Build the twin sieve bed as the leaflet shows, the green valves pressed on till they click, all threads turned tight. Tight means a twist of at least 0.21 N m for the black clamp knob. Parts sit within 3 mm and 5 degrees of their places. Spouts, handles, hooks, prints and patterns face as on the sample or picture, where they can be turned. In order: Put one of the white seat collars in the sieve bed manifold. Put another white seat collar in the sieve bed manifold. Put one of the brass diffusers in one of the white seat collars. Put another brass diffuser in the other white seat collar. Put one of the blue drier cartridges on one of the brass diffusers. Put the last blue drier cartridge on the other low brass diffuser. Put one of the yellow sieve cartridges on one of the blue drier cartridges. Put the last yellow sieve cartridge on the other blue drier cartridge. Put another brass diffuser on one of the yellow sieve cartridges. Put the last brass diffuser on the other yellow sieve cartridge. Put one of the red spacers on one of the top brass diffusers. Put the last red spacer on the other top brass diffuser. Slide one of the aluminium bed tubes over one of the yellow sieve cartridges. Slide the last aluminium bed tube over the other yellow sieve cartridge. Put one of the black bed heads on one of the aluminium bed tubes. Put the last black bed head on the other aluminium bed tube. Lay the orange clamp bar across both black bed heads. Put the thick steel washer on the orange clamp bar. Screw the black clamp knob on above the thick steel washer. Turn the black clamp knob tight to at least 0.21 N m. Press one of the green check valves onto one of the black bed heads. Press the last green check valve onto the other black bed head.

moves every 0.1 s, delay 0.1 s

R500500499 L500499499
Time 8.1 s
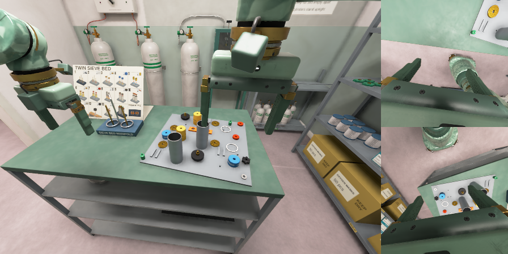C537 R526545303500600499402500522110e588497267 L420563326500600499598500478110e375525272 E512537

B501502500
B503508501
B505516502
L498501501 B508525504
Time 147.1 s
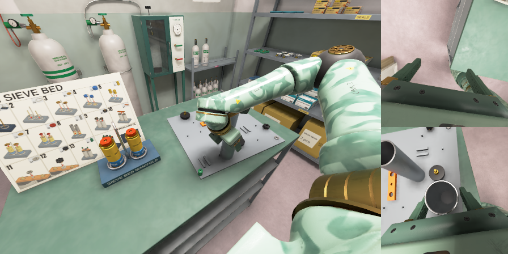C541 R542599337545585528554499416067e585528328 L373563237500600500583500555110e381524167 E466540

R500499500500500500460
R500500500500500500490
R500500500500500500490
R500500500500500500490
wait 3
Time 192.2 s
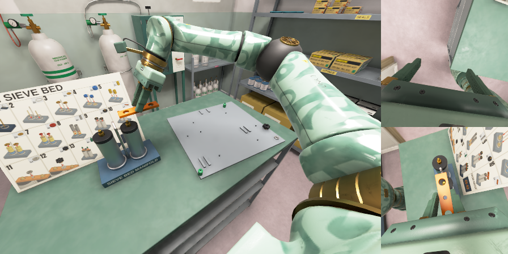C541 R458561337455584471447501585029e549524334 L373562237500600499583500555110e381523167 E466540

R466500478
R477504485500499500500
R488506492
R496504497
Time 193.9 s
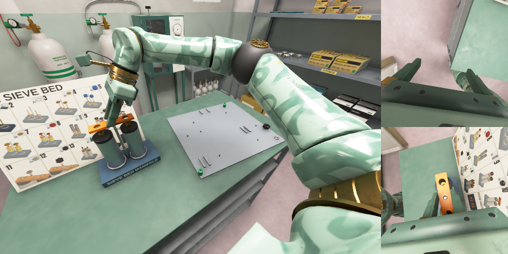C541 R444567329455584470445501584029e539526333 L373562237500600500583500555110e381523167 E466540

R501507500499500502500
R501511500
R501513500
R501512500
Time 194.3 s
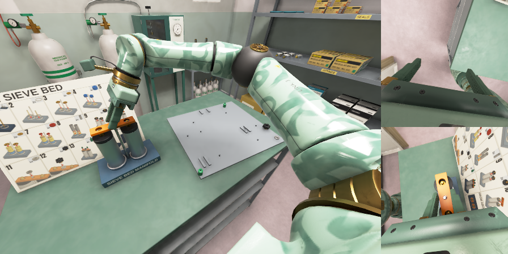C541 R444571329454583469445501584029e540529334 L373562237500600500583500555110e381523167 E466540

R501509500
hold
hold
hold
R500501500500500500511
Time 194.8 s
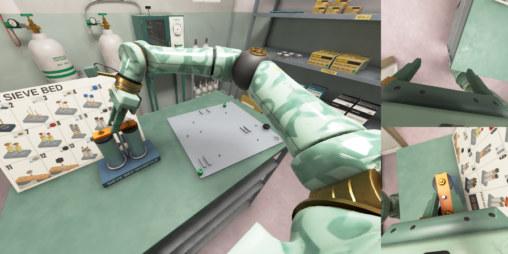C541 R444573329454583469445501584029e541530334 L373562237500600500583500555110e381523167 E466540

hold
hold
R503495500
R507491503500501500500
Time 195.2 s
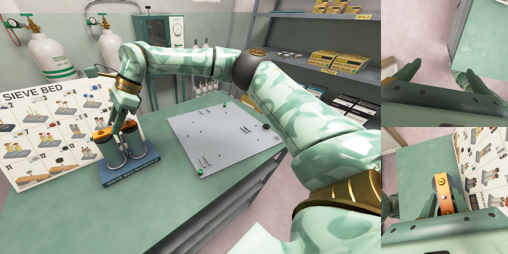C541 R444574329454583469445501584040e541530334 L373562237501600500583500555110e381523167 E466540

R517488510500502500500
R529489516500504500500
R542491520500506500500
R551494520500507500500
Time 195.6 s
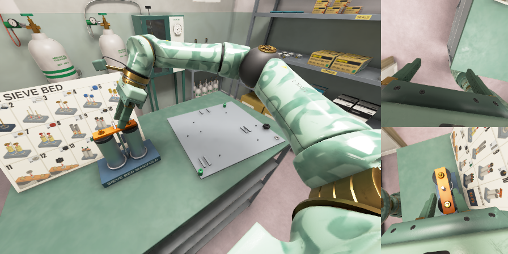C541 R453569334452583471449501586040e552528335 L373562237501600500583500555110e381523167 E466540

R555500518500507500500
R555505515500508499500e553503494
R555509513500509499500e553504490
R555512510500509499500
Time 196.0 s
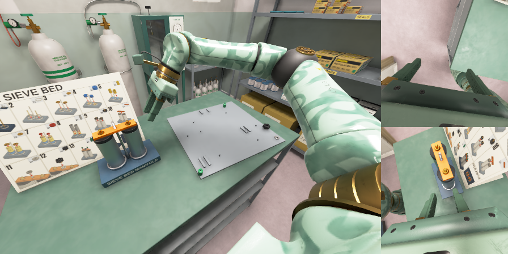C541 R475570341449583477459500591040e575530332 L373562237501600500583500555110e381523167 E466540

R556516508500509499500
R555518507500509499500
R555519506500509499500
R554519506500508499500
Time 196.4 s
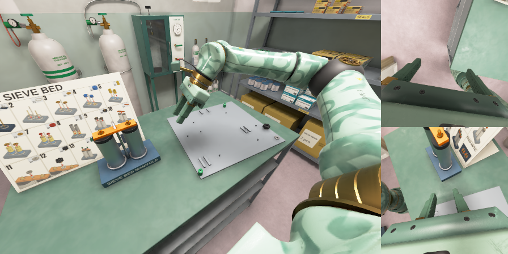C541 R498576344447583484472500596040e596536323 L373562237501600500583500555110e381523167 E466540

R554519507500508500500
R554518507500509500500
R555517507500509499500
R555517507499509499500
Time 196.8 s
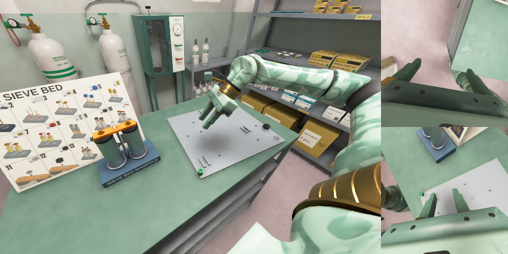C541 R524585346445583492486500599040e613542309 L373562237501600500583500555110e381523167 E466540

R555517509499509499500
R555516509500509499500
R555515510500509499500e520511467 Le500500499
R554515510500509499500
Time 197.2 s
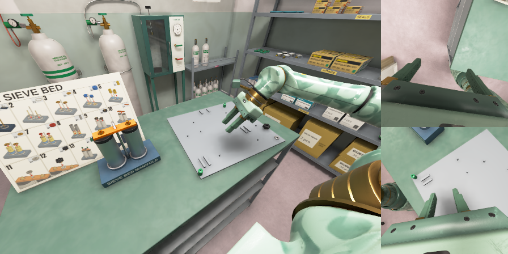C541 R544591349445583498497501600040e623546295 L373562237501600500583500555110e381523167 E466540

R554515510500509499500
R555515510500509499500
R555514511500509499500
R555514511500509499500e507505481
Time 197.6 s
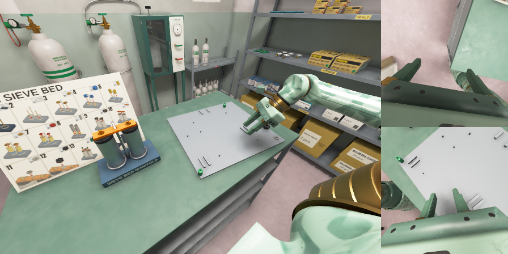C541 R567597353446584505510501599040e627549284 L373562237501600500583500555110e381523167 E466540

R555514512500510499500e504505487
R555514511500510500500e503504491
R550512510500508500500e502501494
R544510509500507499500e501502496
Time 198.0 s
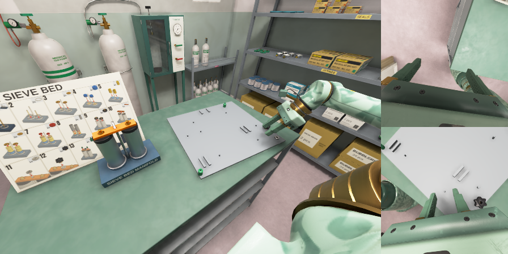C541 R590603357447584512524501597040e629550279 L373562237501600500583500555110e381523167 E466540

R531508507500505499500
R519505504500503499500
R508502502
hold
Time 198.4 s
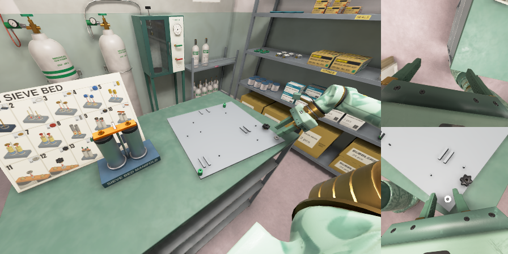C541 R602606359448584515530501595040e629551280 L373563237500600500583500555110e381523167 E466540

hold
hold
R500504500500501500500
R500509500
R501514500
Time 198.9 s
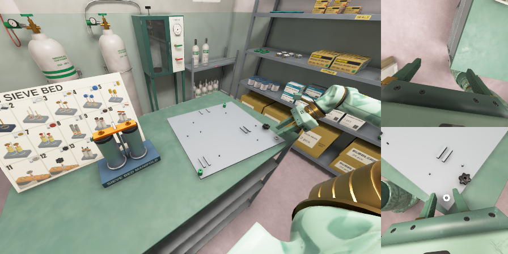C541 R602608360449584516530501595040e629551280 L373563237500600500583500555110e381523167 E466540

R500516500
R500514499
R500509499
R501504499
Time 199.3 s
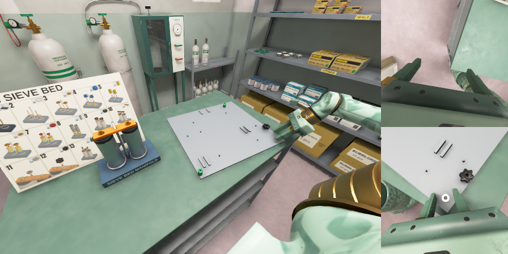C541 R602614359449584516531501595040e628552281 L373563237500600500583500555110e381523167 E466540

hold
R500500500
R500500500500500500460
hold
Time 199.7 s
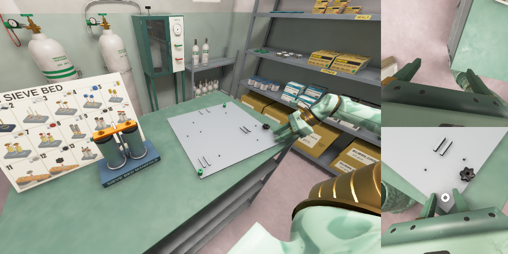C541 R602614359449584516531501595040e628552281 L373563237500600500583500555110e381523167 E466540

hold
hold
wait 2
R500493500
R498485499
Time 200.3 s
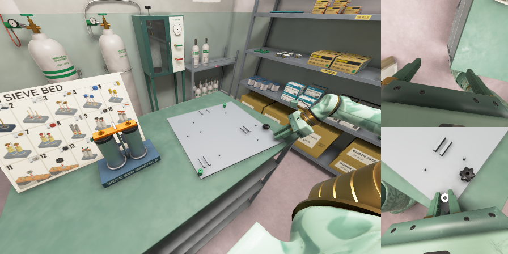C541 R602614359449584516531501595018e628551281 L373563237500600500583500555110e381523167 E466540

R489481497500499500500
R478480495
R465481492500498500500e502502493
R455482490
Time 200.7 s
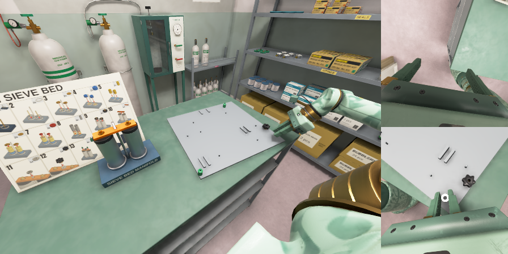C541 R596607358449585515530501595018e629551278 L373563237500600500583500555110e381523167 E466540

R450482488500498501500
R449482488500497501500
R448482488500497500500
R448482488500497500500e496501514
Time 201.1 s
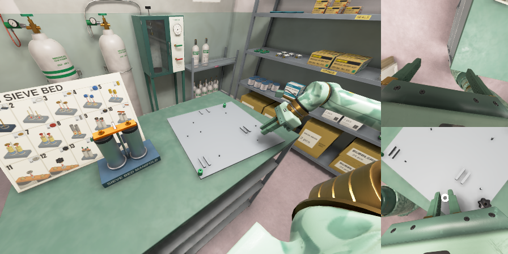C541 R575599354448584514527500596018e629549280 L373563237500600500583500555110e381523167 E466540

R448482488500497501500
R449482488
R449483488500498501500
R449483488500497500500
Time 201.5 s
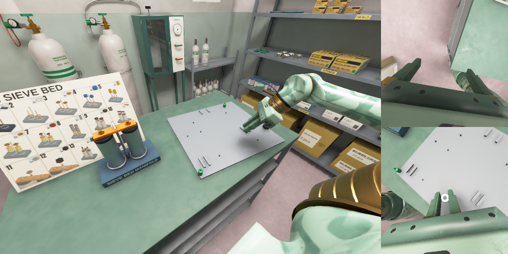C541 R553592349448584512524501597018e626548288 L373562237500600500583500555110e381523167 E466540

R449482488500497500500
R449482488500498501500
R449482488500498501500
R449483488500497501500
